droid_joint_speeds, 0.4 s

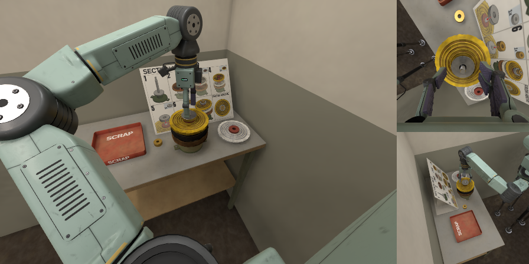R joints -28 117 74 95 61 102 -132, 650 -205 1018, 0 0 -100, 85 -53 0, 70. Torso joints 580. Camera 230 -37 1315, 66 -32 -68, -44 -90 0

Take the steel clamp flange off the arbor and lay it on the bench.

[-0.01, -0.05, 0.06, 0.11, 0.05, -0.09, -0.03, 0.42, 0.000]
